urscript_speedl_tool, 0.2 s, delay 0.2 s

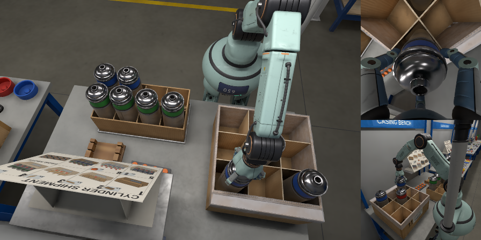R 214 791 212, 0 100 0, 16 0 -99, 90, tips 0 -54 147, 46 25 147, -46 26 147. Base. Camera 1083, 0 88 47, 100 0 0

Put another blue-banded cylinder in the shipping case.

speedl(in_tool([0.004, 0.002, -0.272, 0.00, 0.00, 0.00]), a=5)
rq_move(120)
set_thumb([0.000, 0.000, 0.000])
set_index([0.000, 0.000, 0.000])
set_middle([0.000, 0.000, 0.000])
set_base([0.000, 0.000, 0.00])
